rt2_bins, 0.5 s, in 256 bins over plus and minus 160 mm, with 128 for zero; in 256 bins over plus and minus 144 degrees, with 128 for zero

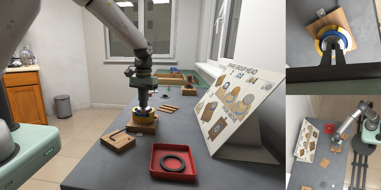R 426 343 102, 0 0 -100, -93 37 0, 9. Base. Camera 541 -276 326, -18 94 -28, 98 19 0

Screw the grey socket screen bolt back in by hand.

0 128 128 128 128 128 128 212 128 128 128
